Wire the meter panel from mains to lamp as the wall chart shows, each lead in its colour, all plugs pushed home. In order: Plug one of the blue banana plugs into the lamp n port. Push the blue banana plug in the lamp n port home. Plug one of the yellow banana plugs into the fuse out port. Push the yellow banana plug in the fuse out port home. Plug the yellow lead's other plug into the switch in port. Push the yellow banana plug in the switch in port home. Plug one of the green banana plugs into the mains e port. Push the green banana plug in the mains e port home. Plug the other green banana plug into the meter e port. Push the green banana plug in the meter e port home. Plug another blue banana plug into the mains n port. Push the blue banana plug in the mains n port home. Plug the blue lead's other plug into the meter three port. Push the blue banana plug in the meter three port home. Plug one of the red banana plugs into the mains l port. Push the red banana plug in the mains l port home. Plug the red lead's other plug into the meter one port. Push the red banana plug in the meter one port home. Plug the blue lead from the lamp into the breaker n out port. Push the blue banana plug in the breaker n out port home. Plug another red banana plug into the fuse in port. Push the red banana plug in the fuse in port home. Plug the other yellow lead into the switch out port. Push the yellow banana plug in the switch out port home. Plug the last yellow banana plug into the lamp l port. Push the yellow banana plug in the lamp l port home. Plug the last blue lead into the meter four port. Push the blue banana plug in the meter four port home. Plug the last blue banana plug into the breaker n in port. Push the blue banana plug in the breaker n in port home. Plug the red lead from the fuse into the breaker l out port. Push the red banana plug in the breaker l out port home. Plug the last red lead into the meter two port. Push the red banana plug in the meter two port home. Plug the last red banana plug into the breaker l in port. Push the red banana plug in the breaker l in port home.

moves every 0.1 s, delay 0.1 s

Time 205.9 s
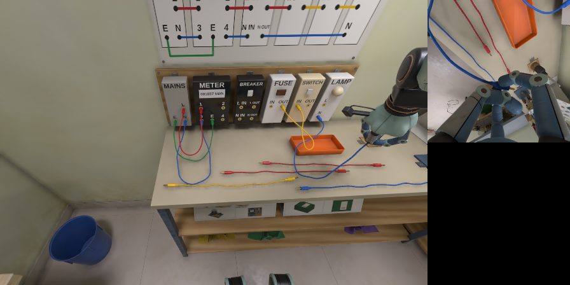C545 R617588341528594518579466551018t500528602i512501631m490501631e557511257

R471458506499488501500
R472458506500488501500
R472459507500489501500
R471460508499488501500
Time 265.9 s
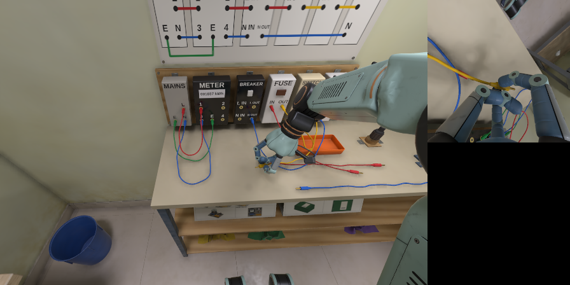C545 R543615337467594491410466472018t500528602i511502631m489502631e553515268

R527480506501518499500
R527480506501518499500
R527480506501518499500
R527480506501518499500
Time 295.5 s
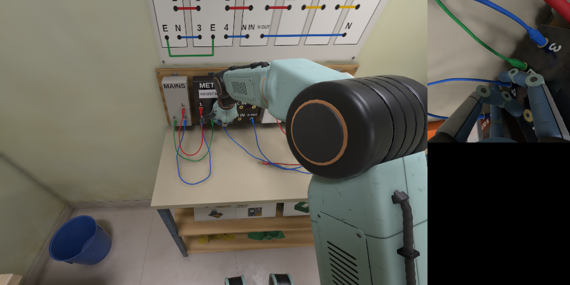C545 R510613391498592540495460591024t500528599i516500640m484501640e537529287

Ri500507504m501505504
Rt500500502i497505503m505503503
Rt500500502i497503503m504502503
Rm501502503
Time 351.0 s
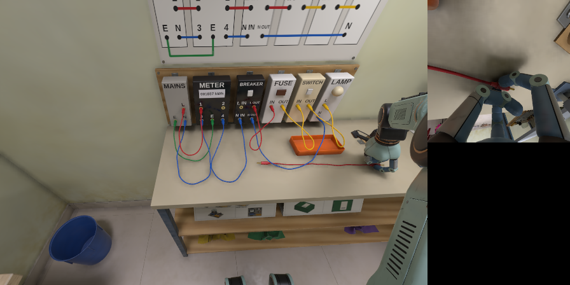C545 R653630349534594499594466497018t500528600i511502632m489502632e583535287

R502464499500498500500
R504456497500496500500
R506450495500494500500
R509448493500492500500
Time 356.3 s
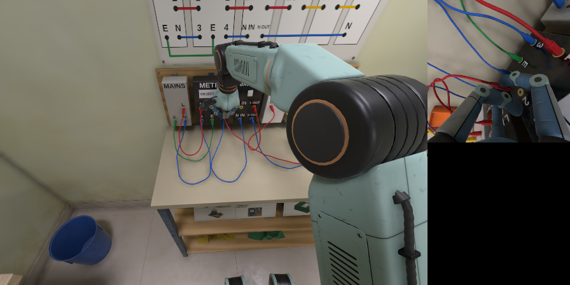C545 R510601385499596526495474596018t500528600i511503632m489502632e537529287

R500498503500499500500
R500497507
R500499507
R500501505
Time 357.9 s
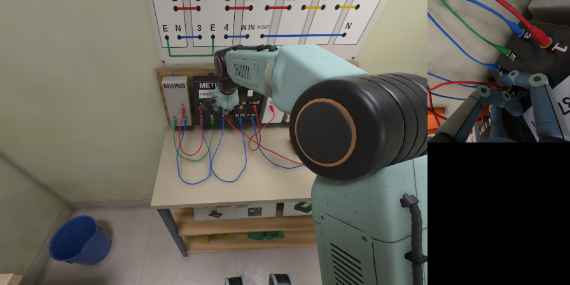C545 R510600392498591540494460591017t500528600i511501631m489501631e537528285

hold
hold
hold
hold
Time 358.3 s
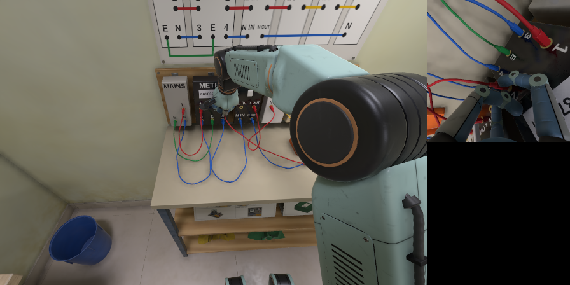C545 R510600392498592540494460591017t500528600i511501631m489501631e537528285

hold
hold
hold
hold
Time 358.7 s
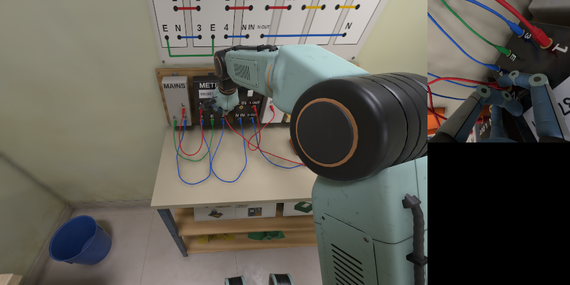C545 R510600392498592540494460591017t500528600i511501631m489501631e537528285

Rt500500501i497501500m503501501
Ri513509507m486510508
R500500500t500500501i512513508m488513508
Rt500500502i512514508m488514508
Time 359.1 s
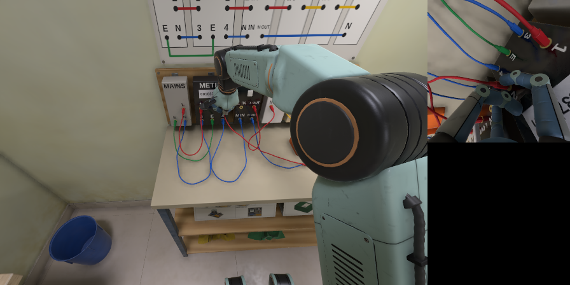C545 R510600392498591540494460591030t500528601i519508637m481508638e537528285

Ri499502504m501503504
Ri492497502m505497503
Rt500500498i492497502m505495503
Ri492496501
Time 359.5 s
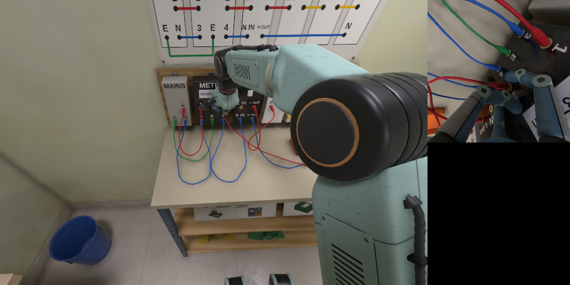C545 R510600392498591540494460591031t500528603i518509641m481511643e537528285

Ri497499503m501499503
Ri501501504m501500502
Ri503502503
Rt500500501i503501502m502500501
R500499499
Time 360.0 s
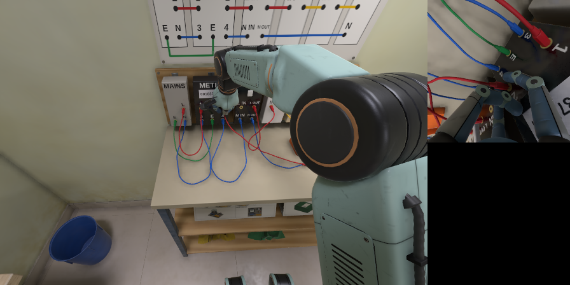C545 R510600392498591540494460591028t500528601i516509646m482510646e537528285

R501498494t500500502
R501496488t500500501
R500495485500501500500
R500496486
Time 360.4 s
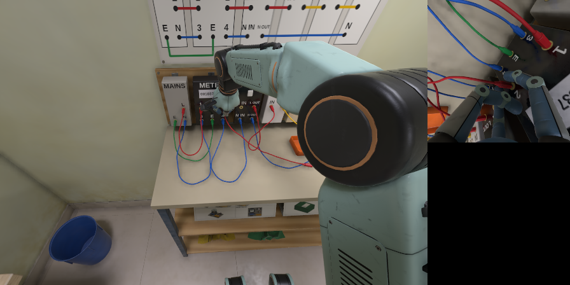C545 R510598388498591540495459591028t500528602i517509646m484510647e538525281

R500497492500500500500
hold
R500500500
hold
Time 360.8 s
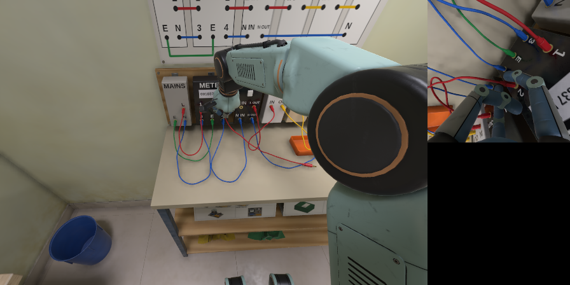C545 R510598386498591541495459591028t500528602i517509646m484510647e539523279

Ri492496501m508495500
Ri484491491m516490491
Ri484491490m516490490
Ri484491489m516491489
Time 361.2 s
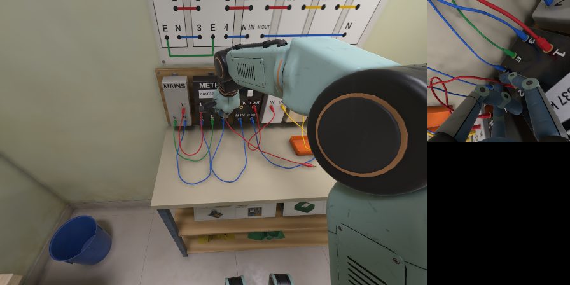C545 R510598386498591541495459591015t500528602i509503643m491503644e539523279

Ri484494489m516493489
Ri483496489m518496489
Rt500500498m517497489
hold
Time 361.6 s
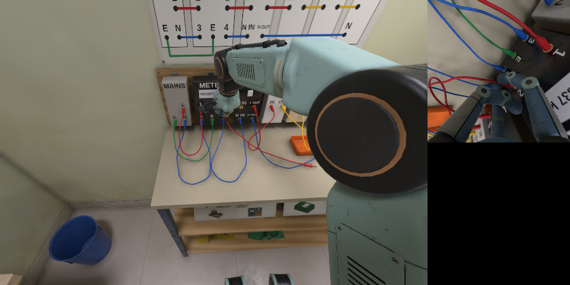C545 R510598386498591541495459591014t500528601i508501642m492501642e539524280

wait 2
R500500502
R500501507
R500501512
R499500516
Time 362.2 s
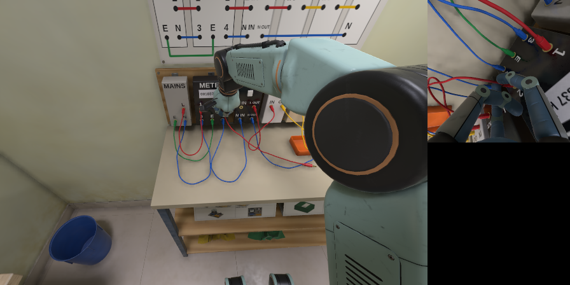C545 R510598387498591540495460591014t500528600i508499641m492499641e539524281

R499500516
R499501515
R499501512
Rt500499499
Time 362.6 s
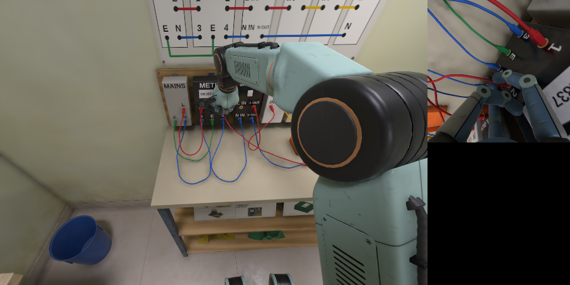C545 R509598392498592540495460591018t500528600i508492638m491492638e537528286

hold
hold
R500501501t500500501
R501501496
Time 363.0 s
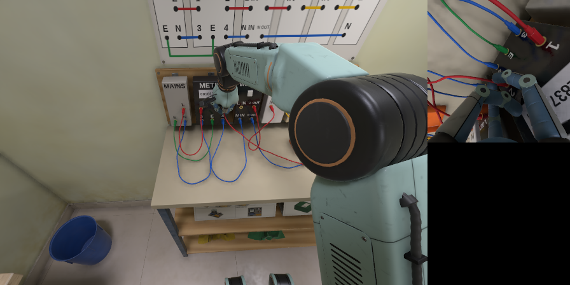C545 R509598393498592540495460591018t500527599i508492638m491491638e537528286

R501502497t500501502
hold
R500501501
hold
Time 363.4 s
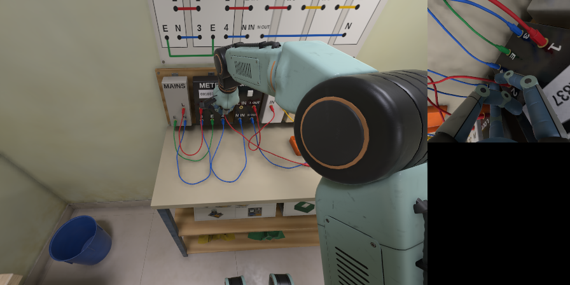C545 R510598391498591541495459591015t500528602i508496640m492496640e538527284

Rt500500499i504503502m496503502
Rt500499498i508504499m492504499
Ri508504499m492504499
Ri508505499m492505499
Rt500500501i508507504m492508504
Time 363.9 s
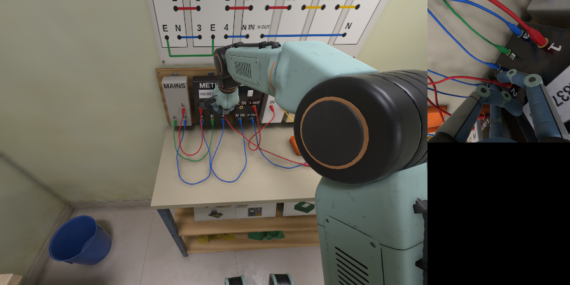C545 R510598391498591540495459591021t500528600i514499639m486499639e538527284

Ri502507505m498507505
Rt500501502i497505504m503505504
Ri496503503m503503503
Ri498502502m502502502
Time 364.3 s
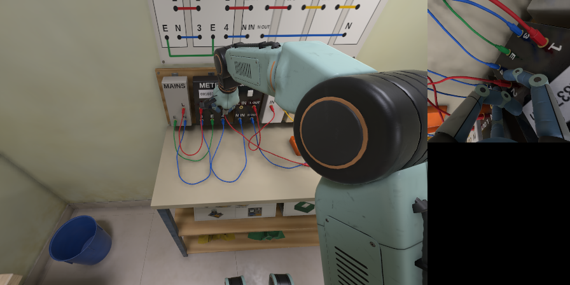C545 R510598391498591540495459591029t500528601i519507644m481507644e538527284

Ri500502502m501502502
hold
hold
R500502497503500500500
R500504492507500500500
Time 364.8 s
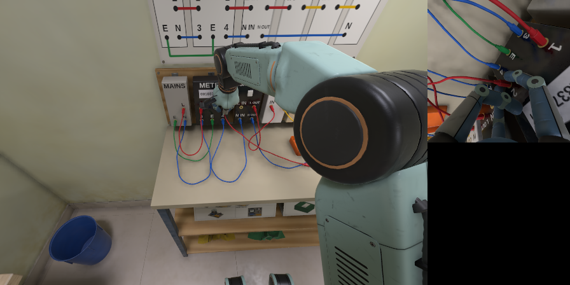C545 R510598391498591541495459591029t500529602i517510646m483510647e538526283

R501506488510500501500
R502507487512500501500
R501507486513500500500
R500507486512500501500
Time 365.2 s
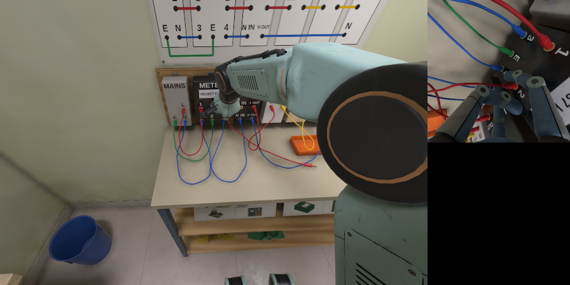C545 R510600387497585553495447585029t500529602i517510646m484510647e540521276

R501505488510500501500
R501504492507500500500
R499502496503500500500
R499501499
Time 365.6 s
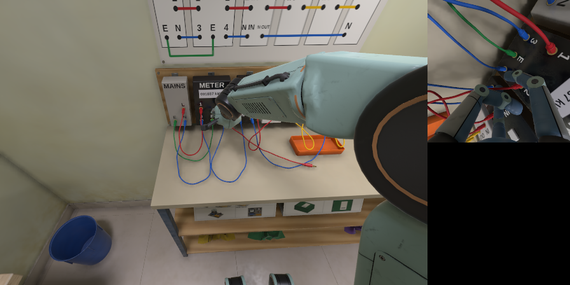C545 R510602382497576565496435575029t500529602i517510646m484510647e542517269

hold
hold
Ri488493496m513492495
Ri484491491m516490491
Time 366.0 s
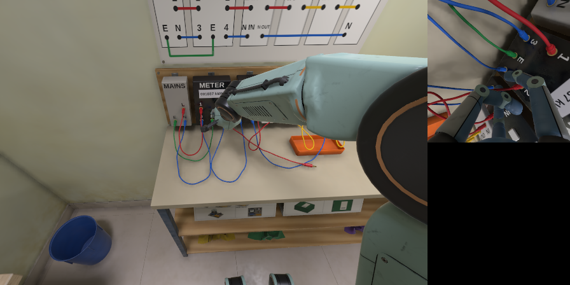C545 R510602382497575566496434575025t500529602i515508646m486508646e542516269

Ri484491490m516491490
Ri485492489m514492489
hold
Ri487495492
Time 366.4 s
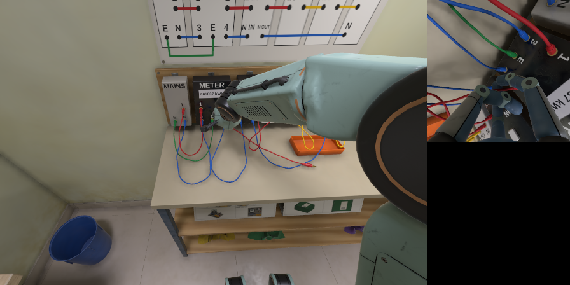C545 R510603382497575566496434575010t500528602i506500640m495499640e542517269

hold
hold
Rt500500499
Rt500499498
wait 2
R502499493497497500500
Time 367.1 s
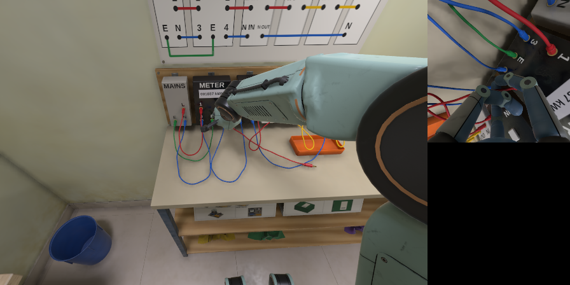C545 R510603382497575566496434575010t500528600i505498639m494498639e542517269

R505498484492494499500t500501501
R507495477489491499500
R508495472487489498500t500501502
R514498468488487498500
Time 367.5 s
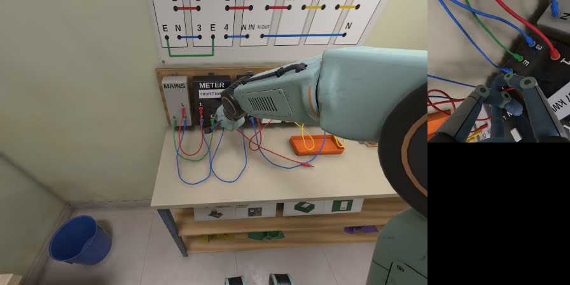C545 R512602375492582557489442581011t500528601i505498639m494497639e544515265

R522501466491487498500t500500501
R533504467494487499500t500499498
R540507469495487499500
R544509471496488498500
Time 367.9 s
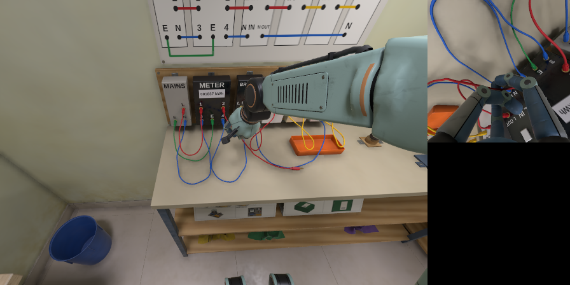C545 R524603359484589543469454583010t500528601i505498639m495497639e550510254

R544509471496488498500
R544508471496487498500
R543508472497487498500t500500501
R542509472497488497500
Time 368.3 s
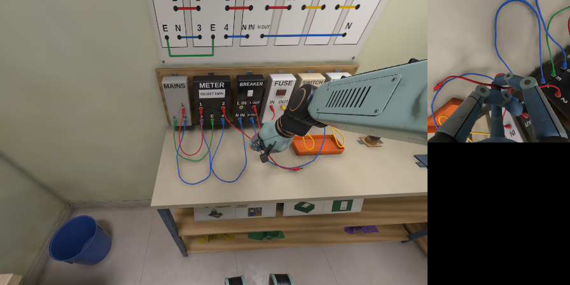C545 R541606347479591536455459579010t500528600i505498639m495497639e551508248

R541508473497488497500t500501502
R538509474497489498500
R535511476497490498500
R524518484497493497500t500500498
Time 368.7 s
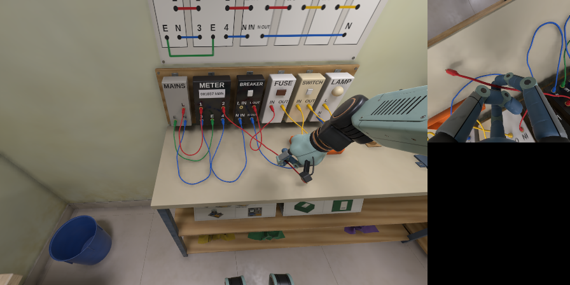C545 R561610333475593528439463570011t500528602i505498639m495497639e551508246

R513525492498495498500t500499498
R503529499
R498528503
R497521502
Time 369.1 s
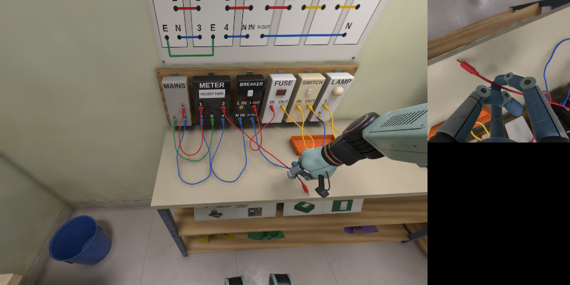C545 R565620330475594524434465567010t500528600i505498639m495497639e553509251

R498514501t500500501
R500507501
R500502501t500501502
hold
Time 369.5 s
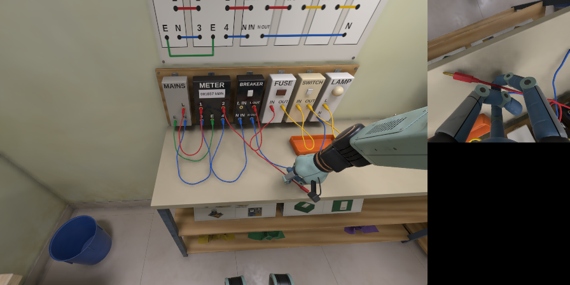C545 R565627331476594524434466567010t500528601i505498639m495497639e554511256

hold
Rt500500498
Ri504507506m496508506
Rt500499498i511511505m490512505
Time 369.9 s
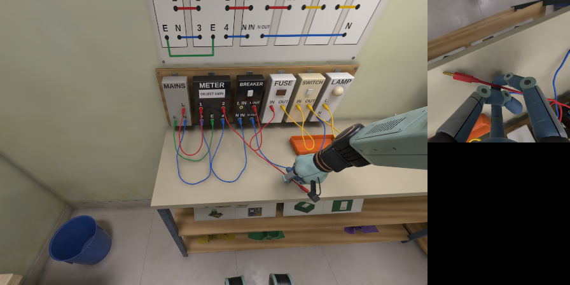C545 R565627331476594524434466567011t500529602i505498639m495497639e554511256

Ri510510504m490511504
Ri510507502m490508502
Rt500500501i512508502m488507502
Ri512507502m487507502
